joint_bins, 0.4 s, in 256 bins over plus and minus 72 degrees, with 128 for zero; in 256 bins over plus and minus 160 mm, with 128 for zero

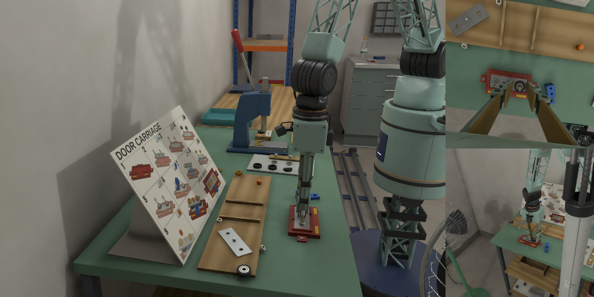R joints -53 45 111 0 23 53, 460 580 850, 0 0 -100, 0 -100 0, 41. Torso joints 145. Base. Camera 505 1465 1338, 19 -91 -36, -98 -20 -1

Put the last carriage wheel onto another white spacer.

128 125 128 128 131 128 59 128 128 128 128
